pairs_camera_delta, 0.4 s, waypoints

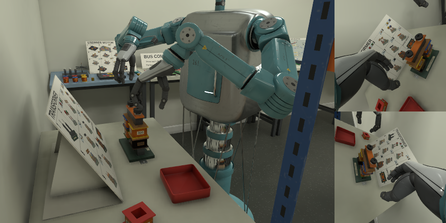R -163 -131 1016, -2 94 34, -47 29 -83, 44, tips 16 18 124, 21 76 125, 4 78 125. L -46 -20 753, -2 94 33, 100 2 -2, 44, tips 15 -18 124, 21 -76 125, 4 -78 125. Base. Camera 451, 2 -94 -34

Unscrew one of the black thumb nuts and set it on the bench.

R: position x=+0 y=+2 z=+0 rotation rx=+0.1 ry=+0.0 rz=-0.1 grip=-4 thumb thumb_x=+0 thumb_y=+1 thumb_z=+0 index index_x=+0 index_y=-1 index_z=+0 middle middle_x=+0 middle_y=-3 middle_z=+0 | L: position x=-30 y=-16 z=+50 rotation rx=+0.1 ry=+24.6 rz=+8.7 grip=-4 thumb thumb_x=+0 thumb_y=-1 thumb_z=+0 index index_x=+1 index_y=+0 index_z=+0 middle middle_x=+0 middle_y=+3 middle_z=+0 | base forward=+0 left=+0 turn_left=+0.0
